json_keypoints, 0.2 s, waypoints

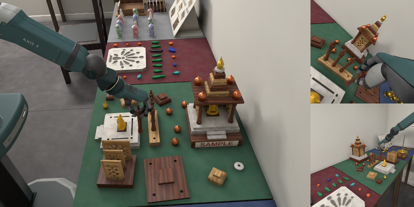R 619 10 158, 0 0 -100, 100 -1 0, 8, tips 15 36 124, 24 58 126, 7 59 125. Base. Camera 685 -630 766, -1 75 -66, 100 -2 -4
{"arm": {"points": [618.4, 9.6, 278.3, 604.9, 9.8, 158.3, 633.0, 9.5, 158.4], "thumb": [15.3, 35.5, 124.4], "index": [24.1, 58.1, 125.7], "middle": [6.8, 59.2, 125.3]}, "base": [0.0, 0.0, 0.000]}

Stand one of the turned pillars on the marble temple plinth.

{"arm": {"points": [588.7, 9.8, 270.2, 578.4, 10.1, 150.3, 598.4, 9.9, 150.2], "thumb": [15.4, 39.7, 123.2], "index": [23.7, 56.3, 125.2], "middle": [6.6, 57.3, 124.8]}}
